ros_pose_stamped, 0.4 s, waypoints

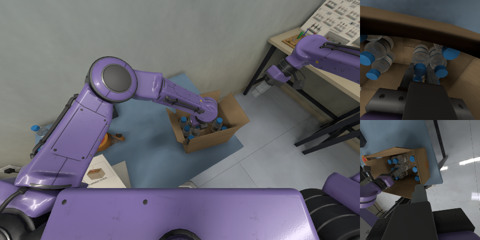R 520 -335 293, -13 46 -88, 24 -85 -48, 0. L 450 -91 124, 19 6 -98, -27 96 0, 30. Base. Head 0 60. Camera 117 -1 758, 50 0 -87, 0 -100 0
right_pose: {position: {x: 0.5196, y: -0.3355, z: 0.2926}, orientation: {x: -0.960, y: -0.134, z: 0.034, w: 0.243}}
right_gripper: {position: 0.0000}
left_pose: {position: {x: 0.4500, y: -0.0909, z: 0.1240}, orientation: {x: -0.137, y: 0.986, z: 0.014, w: 0.100}}
left_gripper: {position: 0.0298}
base: {forward: 0.0000, left: 0.0000, turn_left: 0.000}
head: {pan: 0.000, tilt: 1.050}

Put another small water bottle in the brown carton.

right_pose: {position: {x: 0.5195, y: -0.3353, z: 0.2927}, orientation: {x: -0.960, y: -0.134, z: 0.034, w: 0.243}}
left_pose: {position: {x: 0.4499, y: -0.0908, z: 0.1164}, orientation: {x: -0.139, y: 0.985, z: 0.014, w: 0.099}}
left_gripper: {position: 0.0398}
base: {forward: -0.0001, left: 0.0000, turn_left: 0.000}
